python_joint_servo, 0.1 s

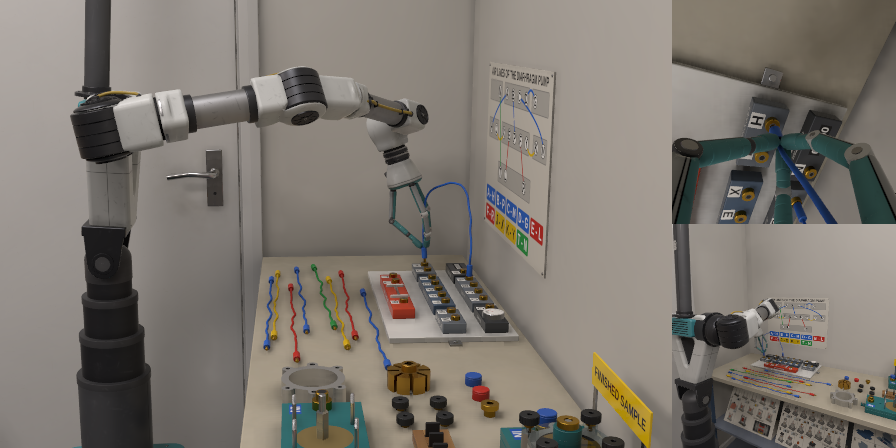R joints 105 -7 -121 46 -78 70 -115, 726 105 90, 31 -12 -94, 92 -22 33, 1, tips 0 -12 198, 5 0 201, -4 1 200. Torso joints 309. Base. Camera 351 -1933 583, 8 97 -21, 100 -8 0
arm.servo_j([1.838, -0.116, -2.103, 0.800, -1.366, 1.215, -2.002])
arm.gripper.move(0.001)
arm.move_thumb(0.000, -0.012, 0.198)
arm.move_index(0.005, 0.000, 0.201)
arm.move_middle(-0.004, 0.001, 0.200)
torso.move(0.309)
base.move(0.000, 0.000, 0.000)

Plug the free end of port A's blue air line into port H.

arm.servo_j([1.831, -0.117, -2.107, 0.801, -1.371, 1.208, -1.997])
arm.gripper.move(0.004)
arm.move_thumb(0.000, -0.007, 0.197)
arm.move_index(-0.008, -0.005, 0.195)
arm.move_middle(0.007, -0.004, 0.196)
